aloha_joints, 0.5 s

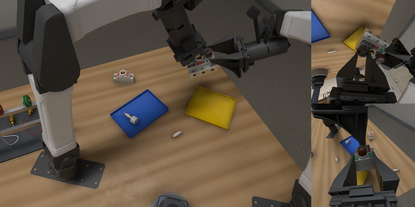R joints 12 35 81 67 21 80, 419 -42 973, -22 91 -36, 96 27 10, 45. L joints 37 17 77 68 72 -108, 401 25 967, 5 -43 -90, 51 -77 39, 21. Camera -72 20 1400, 55 12 -83, 21 -98 0
[0.650, 0.299, 1.344, 1.178, 1.258, -1.891, 0.29, 0.217, 0.618, 1.406, 1.178, 0.367, 1.396, 0.59]

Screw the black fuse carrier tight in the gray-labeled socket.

[0.650, 0.306, 1.340, 1.181, 1.256, -1.839, 0.57, 0.217, 0.618, 1.406, 1.178, 0.367, 1.396, 0.46]
